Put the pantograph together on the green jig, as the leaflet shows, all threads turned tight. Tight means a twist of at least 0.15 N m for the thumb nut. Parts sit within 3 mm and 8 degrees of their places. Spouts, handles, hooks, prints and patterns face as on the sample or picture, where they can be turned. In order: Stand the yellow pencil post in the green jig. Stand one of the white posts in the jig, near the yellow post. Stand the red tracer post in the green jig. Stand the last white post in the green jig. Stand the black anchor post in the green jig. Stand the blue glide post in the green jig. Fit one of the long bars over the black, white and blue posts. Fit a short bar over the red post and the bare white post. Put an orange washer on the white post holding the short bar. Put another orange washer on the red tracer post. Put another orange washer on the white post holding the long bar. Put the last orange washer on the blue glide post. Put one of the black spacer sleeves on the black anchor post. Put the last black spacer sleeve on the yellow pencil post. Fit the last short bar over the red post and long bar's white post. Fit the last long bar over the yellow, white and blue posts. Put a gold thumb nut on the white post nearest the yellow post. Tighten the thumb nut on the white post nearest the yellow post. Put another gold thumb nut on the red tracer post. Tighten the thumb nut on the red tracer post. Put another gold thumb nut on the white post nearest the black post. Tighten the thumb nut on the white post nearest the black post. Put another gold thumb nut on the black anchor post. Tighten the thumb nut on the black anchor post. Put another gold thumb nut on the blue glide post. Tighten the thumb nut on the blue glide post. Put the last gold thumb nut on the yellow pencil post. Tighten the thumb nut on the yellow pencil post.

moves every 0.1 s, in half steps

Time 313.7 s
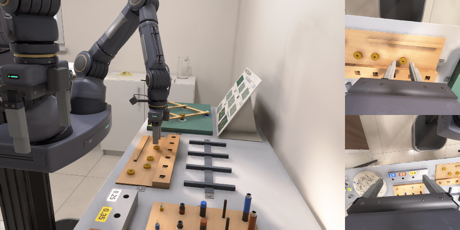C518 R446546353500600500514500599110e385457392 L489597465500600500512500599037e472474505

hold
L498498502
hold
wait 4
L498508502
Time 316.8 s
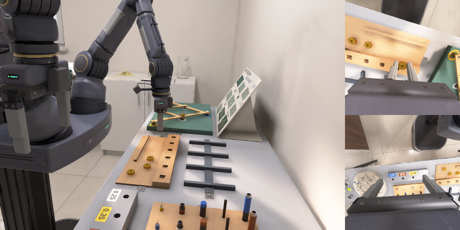C518 R446546353500600500514500599110e385457392 L492588477501600500491500600024e466468516

L524492595500468500500
L524498597500466500500
L524498597500466500500
L524500599500464500500
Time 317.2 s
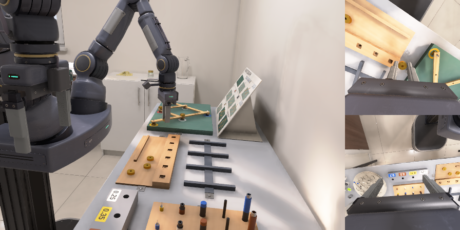C518 R446546353500600500514500599110e385457392 L498587498500600500467500594024e462466527

L526500599500464500500
L526498597500464500500
L524498595500464500500
L524498597502462498500
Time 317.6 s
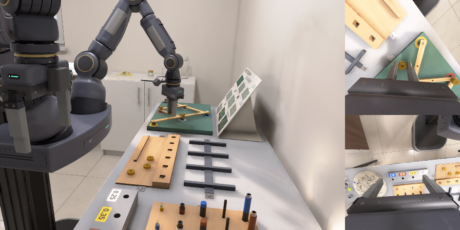C518 R446546353500600500514500599110e385457392 L503587516500600499445500583024e459467535

L524498597502464498500
L524498597500464500500
L524498597500464500500e501514534
L524500595500464500500
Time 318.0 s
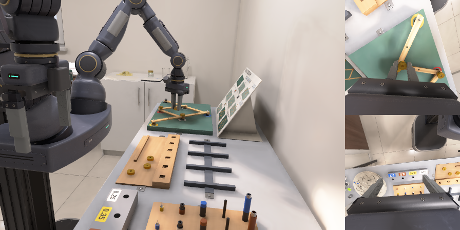C518 R446546353500600500514500599110e385457392 L509587540500600500422500562024e458469542

L522498595500464500500
L524498595502464500500
L524498595502464500500
L524500597500466498500
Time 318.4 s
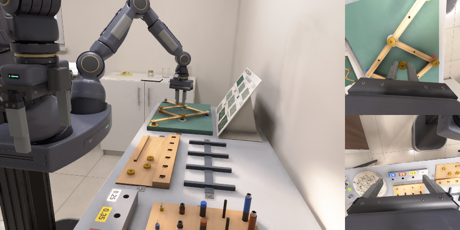C518 R446546353500600500514500599110e385457392 L514587558499600500409500542024e461472547

L524498597500468498500
L522498595500468500500
L522500591500468500500
L522506587502470500500
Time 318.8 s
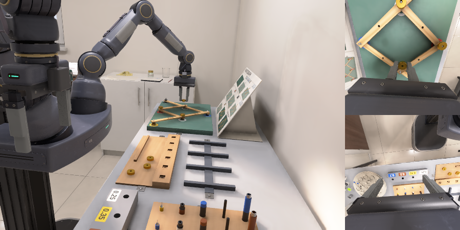C518 R446546353500600500514500599110e385457392 L520588581500600499401500515024e465479553

L520512578502472498500
L511520552500482498500
L503524526500486500500
L500516506502470500500
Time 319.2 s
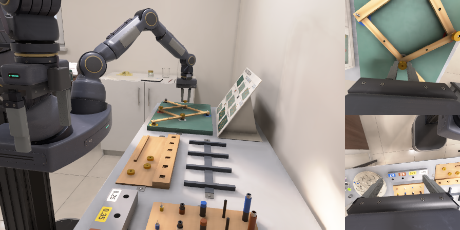C518 R446546353500600500514500599110e385457392 L522592591500600500400500499024e469486558

L500502500502444500500
L500498498500420498500
L498498500500400498500e510500484
L498498498500394500500
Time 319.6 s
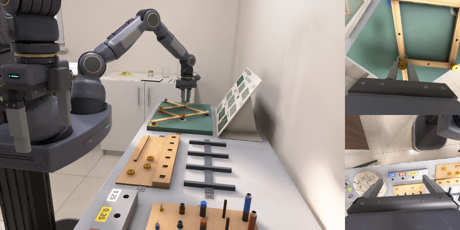C518 R446546353500600500514500599110e385457392 L522593591500600500421500439024e472487554

L498498498500392500500
L500498500500390500500
L498498500500394500500
L498498500500410500500
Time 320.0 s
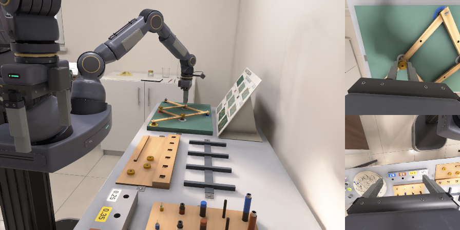C518 R446546353500600500514500599110e385457392 L523593591500600500488500401024e475487549

L498498498500428498500
L498498500500460498500
L498498500500488500500
hold
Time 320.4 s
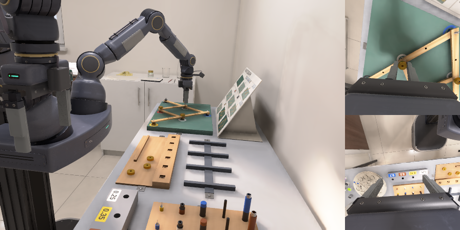C518 R446546353500600500514500599110e385457392 L523593591500600500513500401024e477488547

hold
hold
hold
L498498498
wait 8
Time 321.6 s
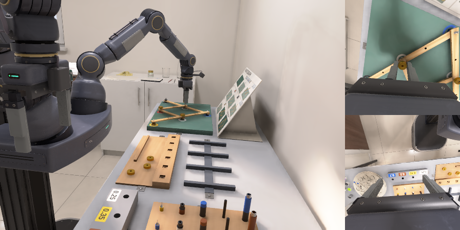C518 R446546353500600500514500599110e385457392 L523593591500600500513500401024e477488547

L496502500
L496506500
L498508500
L500510500
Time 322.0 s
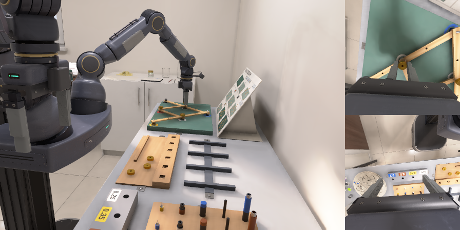C518 R446546353500600500514500599110e385457392 L522594591500600500513500401024e477488547

L498506500
L498502500
hold
hold
L498498500500524500500
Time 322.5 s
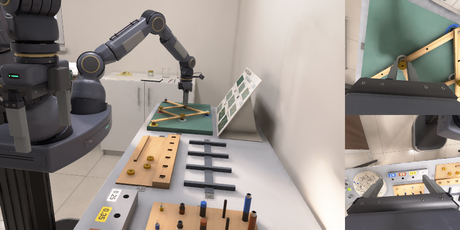C518 R446546353500600500514500599110e385457392 L523595591500600500513500401024e478489547

L498498500500554500500
L498498500500578500500
L498498500500596500500
L498498500500604500500
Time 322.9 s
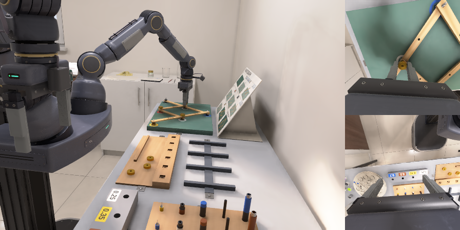C518 R446546353500600500514500599110e385457392 L523595591500600500468500405024e475488551

L498498500500602500500
L498498500500604500500e479498530
L498498500500602500500
L498498500500604500500
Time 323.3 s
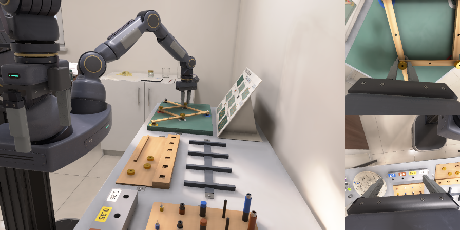C518 R446546353500600500514500599110e385457392 L523595591500600500411500455024e471488556

L498498500500604500500
L498498500500606500500
L498498500500604500500
L498498500500604500500
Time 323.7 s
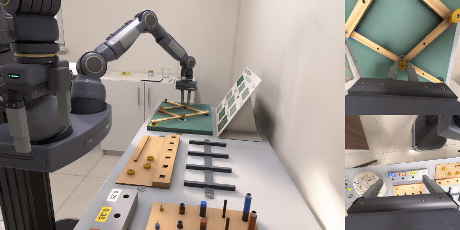C518 R446546353500600500514500599110e385457392 L522595591500600500409500541024e468489561

L498498500500604500500
L498498500500602500500
L498498500500606500500
L498498500500606500500
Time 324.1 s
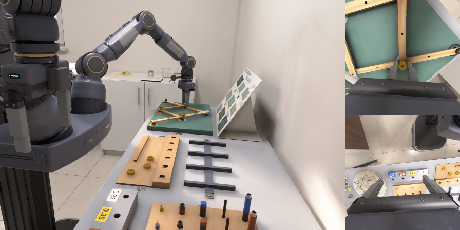C518 R446546353500600500514500599110e385457392 L522595591500600500465500593024e465490565

L498498500500604500500
L498498500500602498500
L498498500500604498500e483510524
L500498500502606500500
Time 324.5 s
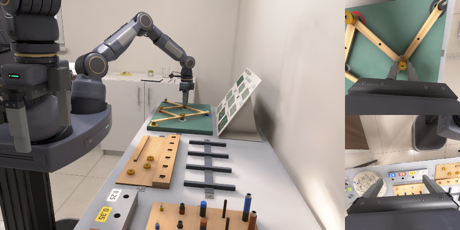C518 R446546353500600500514500599110e385457392 L522595591500600500542500591024e462491570

L500498500502602500500
L498498498500604500500
L498498498500602498500
L498498498500604498500
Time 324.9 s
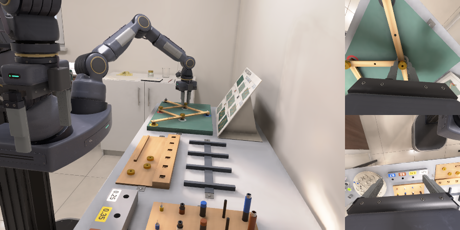C518 R446546353500600500514500599110e385457392 L523595591500600500593500536024e459494573

L498498498500606500500
L498500498500606500500e488518520
L498500498500602500500
L498498500500586500500
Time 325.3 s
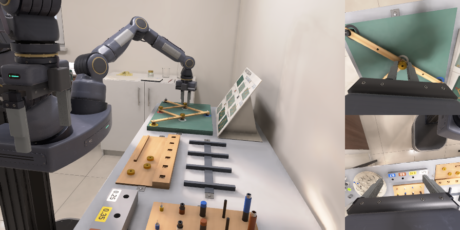C518 R446546353500600500514500599110e385457392 L523595591500600500591500459024e456497577

L498498500500566500510
L498498500500538500507
hold
hold
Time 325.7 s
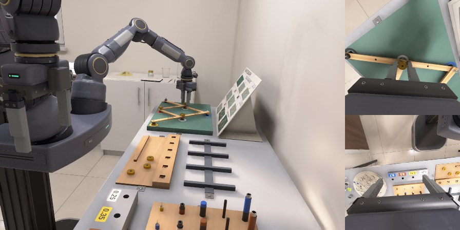C518 R446546353500600500514500599110e385457392 L523595591500600500574500432033e456498578

L498498498
hold
L498498498500496500500
L498498500500474500500
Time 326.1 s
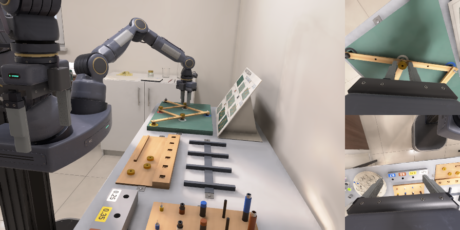C518 R446546353500600500514500599110e385457392 L523595591500600500575500434031e456498578

L498498500500446498500
L498498500500420498500
L498498500500404500500
L500498500500396500500e510492488
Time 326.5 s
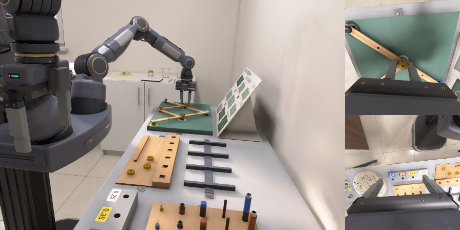C518 R446546353500600500514500599110e385457392 L523595591500600500598500483031e458495576

L498496500500396500500
L496496498500394500500
L498498498500394500500
L498498500500394500500
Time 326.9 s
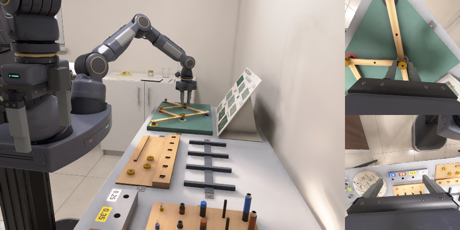C518 R446546353500600500514500599110e385457392 L523595591500600500582500557031e460493572

L498498500500394500500
L498498500500394500500
L498498500500396498500
L498496500500396498500
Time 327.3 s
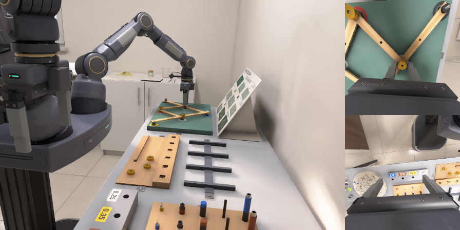C518 R446546353500600500514500599110e385457392 L523595591500600500516500599031e463491568

L496496498500396500500
L498498498500396500500
L498498500500394500500
L498498500498394500500e510498486
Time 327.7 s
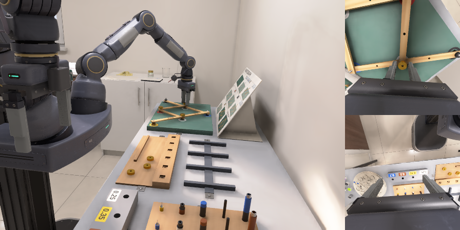C518 R446546353500600500514500599110e385457392 L522595591500600500449500586031e466489563

L498498500500394500500
L498498500500394500500
L498498498500396500500
L498498500500396500500
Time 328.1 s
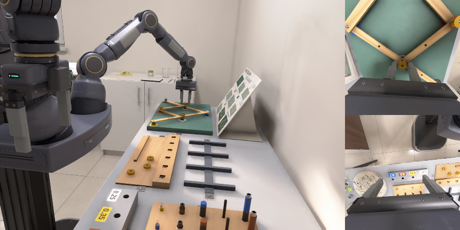C518 R446546353500600500514500599110e385457392 L522595591500600500403500524031e469488559

L498498500500396498500
L498498500500396498500
L498498498500396500500
L500498498500396500500
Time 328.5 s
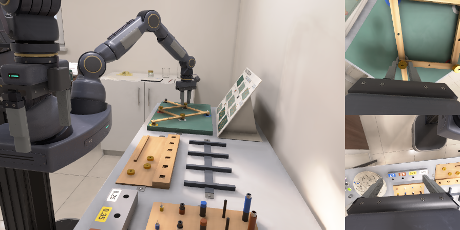C518 R446546353500600500514500599110e385457392 L522595591500600500420500439031e473488554

L498498500500398500500
L498498500500412500500e510502486
L498498500500434500500
L498498500500462500500
